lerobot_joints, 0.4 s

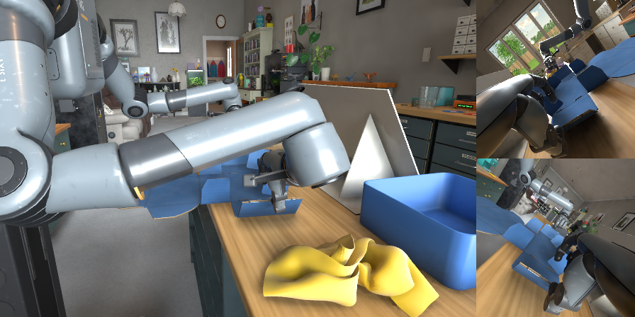R joints 0 34 5 103 97 -86 -73, 462 -230 863, 7 45 -89, 12 88 46, 24, tips 17 19 106, 27 75 109, 6 44 75, -13 40 66. L joints 17 35 -5 88 100 -91 -79, 508 195 863, -2 -46 -89, 6 89 -46, 26, tips 16 -17 107, 27 -75 109, 6 -44 75, -13 -40 66. Torso joints 676. Base. Camera 250 -754 1096, 25 93 -27, 96 -27 -1
{"right_j1.pos": 0.4, "right_j2.pos": 33.8, "right_j3.pos": 5.2, "right_j4.pos": 103.1, "right_j5.pos": 96.9, "right_j6.pos": -86.1, "right_j7.pos": -72.8, "right_grip.pos": 25, "right_thumb_x.pos": 16.5, "right_thumb_y.pos": 19.3, "right_thumb_z.pos": 105.8, "right_index_x.pos": 26.5, "right_index_y.pos": 75.0, "right_index_z.pos": 108.9, "right_middle_x.pos": 5.6, "right_middle_y.pos": 43.8, "right_middle_z.pos": 74.6, "right_ring_x.pos": -13.1, "right_ring_y.pos": 40.1, "right_ring_z.pos": 66.5, "left_j1.pos": 16.7, "left_j2.pos": 34.6, "left_j3.pos": -5.1, "left_j4.pos": 87.7, "left_j5.pos": 100.0, "left_j6.pos": -90.8, "left_j7.pos": -78.6, "left_grip.pos": 27, "left_thumb_x.pos": 16.2, "left_thumb_y.pos": -17.0, "left_thumb_z.pos": 106.9, "left_index_x.pos": 26.5, "left_index_y.pos": -74.9, "left_index_z.pos": 109.2, "left_middle_x.pos": 5.6, "left_middle_y.pos": -43.8, "left_middle_z.pos": 74.7, "left_ring_x.pos": -13.1, "left_ring_y.pos": -40.4, "left_ring_z.pos": 66.4, "t1.pos": 676.1, "forward.pos": 0.0, "left.pos": 0.0, "turn_left.pos": 0.0}

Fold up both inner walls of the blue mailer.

{"right_j1.pos": 0.6, "right_j2.pos": 32.2, "right_j3.pos": 5.1, "right_j4.pos": 102.0, "right_j5.pos": 98.7, "right_j6.pos": -86.1, "right_j7.pos": -73.7, "right_grip.pos": 27, "right_thumb_x.pos": 17.3, "right_thumb_y.pos": 12.6, "right_thumb_z.pos": 102.7, "right_index_x.pos": 26.6, "right_index_y.pos": 75.1, "right_index_z.pos": 109.0, "right_middle_x.pos": 5.6, "right_middle_y.pos": 43.8, "right_middle_z.pos": 75.1, "right_ring_x.pos": -13.2, "right_ring_y.pos": 40.1, "right_ring_z.pos": 66.9, "left_j1.pos": 16.9, "left_j2.pos": 33.1, "left_j3.pos": -4.9, "left_j4.pos": 86.3, "left_j5.pos": 101.8, "left_j6.pos": -91.1, "left_j7.pos": -79.4, "left_grip.pos": 21, "left_thumb_x.pos": 18.2, "left_thumb_y.pos": -22.4, "left_thumb_z.pos": 106.4, "left_index_x.pos": 26.2, "left_index_y.pos": -74.9, "left_index_z.pos": 109.2, "left_middle_x.pos": 5.6, "left_middle_y.pos": -43.8, "left_middle_z.pos": 74.9, "left_ring_x.pos": -13.1, "left_ring_y.pos": -40.4, "left_ring_z.pos": 66.5, "t1.pos": 674.8, "forward.pos": -0.1, "left.pos": 0.0, "turn_left.pos": 0.0}
